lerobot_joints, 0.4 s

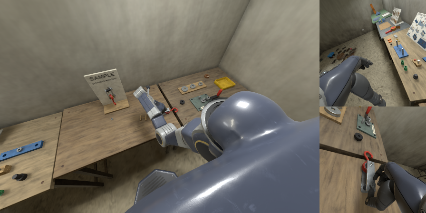R joints -5 35 13 56 -38 -111 121, 470 -315 861, 0 0 -100, -67 -74 0, 15, tips 17 26 106, 18 68 108, 7 44 74, -10 41 64, -21 39 58. L joints 99 103 -64 119 69 -107 106, 342 480 1251, 25 8 -97, -3 -100 -9, 96, tips 15 12 123, 21 -106 124, 4 -106 125, -13 -107 122, -28 -104 102. Torso joints 690. Base. Head -36 53. Camera 94 -43 1543, 49 -36 -80, -59 -81 0
{"right_j1.pos": -5.0, "right_j2.pos": 34.6, "right_j3.pos": 12.6, "right_j4.pos": 55.5, "right_j5.pos": -37.8, "right_j6.pos": -110.5, "right_j7.pos": 121.1, "right_grip.pos": 15, "right_thumb_x.pos": 17.0, "right_thumb_y.pos": 25.9, "right_thumb_z.pos": 105.8, "right_index_x.pos": 17.5, "right_index_y.pos": 67.8, "right_index_z.pos": 108.3, "right_middle_x.pos": 6.7, "right_middle_y.pos": 43.8, "right_middle_z.pos": 73.8, "right_ring_x.pos": -9.6, "right_ring_y.pos": 41.2, "right_ring_z.pos": 63.8, "right_little_x.pos": -21.2, "right_little_y.pos": 39.2, "right_little_z.pos": 58.1, "left_j1.pos": 98.7, "left_j2.pos": 102.8, "left_j3.pos": -64.4, "left_j4.pos": 119.5, "left_j5.pos": 68.5, "left_j6.pos": -106.8, "left_j7.pos": 106.4, "left_grip.pos": 100, "left_thumb_x.pos": 15.0, "left_thumb_y.pos": 12.0, "left_thumb_z.pos": 123.1, "left_index_x.pos": 21.1, "left_index_y.pos": -105.7, "left_index_z.pos": 124.2, "left_middle_x.pos": 4.0, "left_middle_y.pos": -106.2, "left_middle_z.pos": 125.3, "left_ring_x.pos": -12.5, "left_ring_y.pos": -106.9, "left_ring_z.pos": 121.5, "left_little_x.pos": -28.1, "left_little_y.pos": -104.4, "left_little_z.pos": 102.2, "t1.pos": 690.1, "forward.pos": 0.0, "left.pos": 0.0, "turn_left.pos": 0.0, "pan.pos": -36.4, "tilt.pos": 52.7}

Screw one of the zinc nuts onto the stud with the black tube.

{"right_j1.pos": -2.3, "right_j2.pos": 15.8, "right_j3.pos": 2.6, "right_j4.pos": 80.5, "right_j5.pos": -37.1, "right_j6.pos": -90.3, "right_j7.pos": 80.4, "right_grip.pos": 16, "right_thumb_x.pos": 16.9, "right_thumb_y.pos": 25.9, "right_thumb_z.pos": 105.9, "right_index_x.pos": 17.6, "right_index_y.pos": 67.9, "right_index_z.pos": 108.3, "right_middle_x.pos": 6.7, "right_middle_y.pos": 43.9, "right_middle_z.pos": 74.2, "right_ring_x.pos": -9.6, "right_ring_y.pos": 40.0, "right_ring_z.pos": 65.4, "right_little_x.pos": -21.1, "right_little_y.pos": 39.4, "right_little_z.pos": 59.2, "left_j1.pos": 98.6, "left_j2.pos": 102.8, "left_j3.pos": -64.5, "left_j4.pos": 119.4, "left_j5.pos": 68.5, "left_j6.pos": -106.8, "left_j7.pos": 106.5, "left_grip.pos": 100, "left_thumb_x.pos": 15.0, "left_thumb_y.pos": 11.9, "left_thumb_z.pos": 123.1, "left_index_x.pos": 21.1, "left_index_y.pos": -105.6, "left_index_z.pos": 124.2, "left_middle_x.pos": 4.0, "left_middle_y.pos": -106.2, "left_middle_z.pos": 125.3, "left_ring_x.pos": -12.6, "left_ring_y.pos": -106.9, "left_ring_z.pos": 121.5, "left_little_x.pos": -28.2, "left_little_y.pos": -104.4, "left_little_z.pos": 102.2, "t1.pos": 690.2, "forward.pos": 0.1, "left.pos": 0.0, "turn_left.pos": 0.0, "pan.pos": -36.3, "tilt.pos": 52.7}
